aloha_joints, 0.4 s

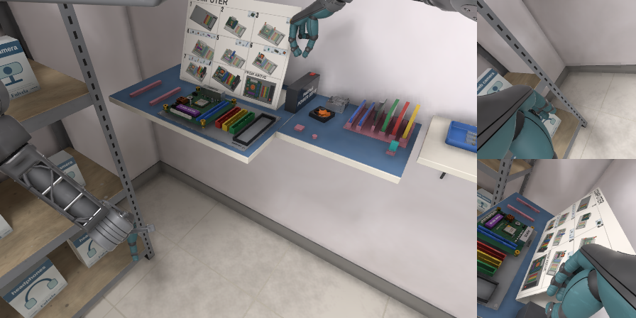R joints 8 65 -22 109 81 -56 -34, 459 -320 1074, -2 -3 -100, 58 81 -3, 8, tips 16 36 123, 23 58 125, 6 59 125, -10 40 65. L joints -9 8 -83 45 -48 -63 145, 75 111 632, -1 0 -100, -88 -48 1, 96, tips 15 12 123, 21 -106 124, 4 -106 125, -13 -107 122. Torso joints 576. Camera -371 -267 1364, 76 11 -64, 15 -99 0
[-0.153, 0.131, -1.440, 0.781, -0.829, -1.101, 2.526, 1.00, 0.015, 0.012, 0.123, 0.021, -0.106, 0.124, 0.004, -0.106, 0.125, -0.013, -0.107, 0.122, 0.135, 1.136, -0.377, 1.902, 1.420, -0.983, -0.602, 0.09, 0.016, 0.036, 0.123, 0.023, 0.058, 0.125, 0.006, 0.059, 0.125, -0.010, 0.040, 0.065, 0.576]

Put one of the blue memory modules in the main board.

[-0.153, 0.132, -1.440, 0.781, -0.829, -1.101, 2.526, 1.00, 0.015, 0.012, 0.123, 0.021, -0.106, 0.124, 0.004, -0.106, 0.125, -0.013, -0.107, 0.122, 0.129, 1.116, -0.385, 1.578, 1.557, -1.048, -1.026, 0.13, 0.015, 0.033, 0.125, 0.024, 0.060, 0.126, 0.006, 0.061, 0.125, -0.010, 0.040, 0.065, 0.576]
